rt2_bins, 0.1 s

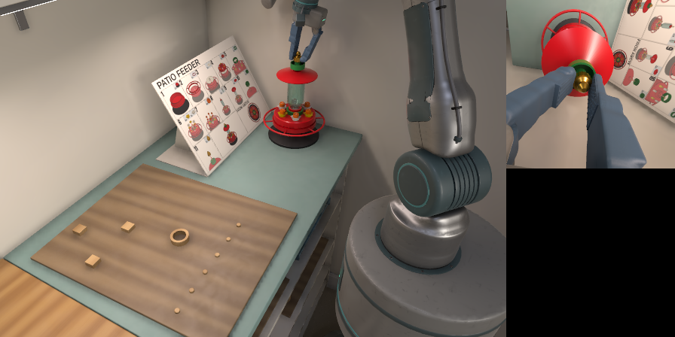R 489 -373 273, 17 -2 -99, 99 -4 17, 22. Base. Camera 64 645 694, 39 -69 -61, -88 -48 -1

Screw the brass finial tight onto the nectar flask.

0 128 128 128 128 128 128 215 128 128 128
